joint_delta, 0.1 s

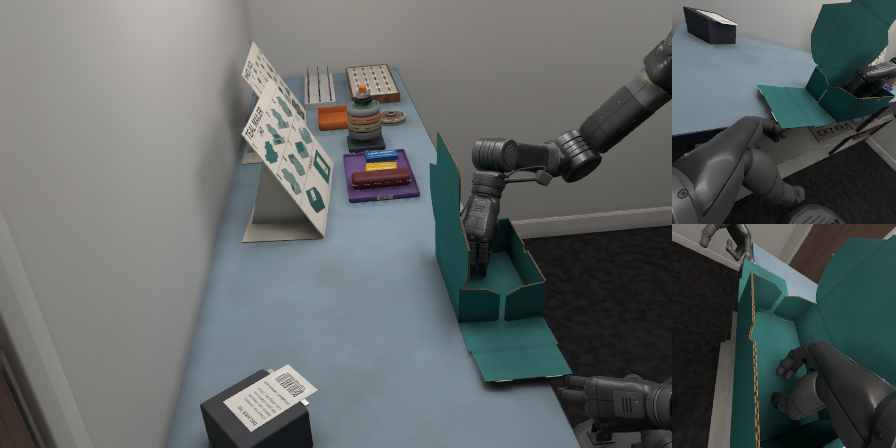R joints 34 18 -36 95 46 -77 -18, 470 -41 917, 0 0 -100, 53 85 0, 24, tips 15 27 124, 24 65 125, 6 67 125, -9 40 66, -21 39 59. L joints -5 32 14 94 87 -76 -4, 363 286 893, -20 -77 -60, -98 18 9, 79, tips 15 -1 124, 24 -94 126, 6 -96 125, -10 -40 66, -21 -39 60. Torso joints 387. Base. Camera 747 1003 1617, 1 -88 -48, -100 4 -8

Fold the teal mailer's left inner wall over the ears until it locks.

R494501493487494502493501t501500501i501500500m500499500r500500500l500500500 L519517505535517481517480t500488500i500510499m500512500r500500500l500500499 B500500500
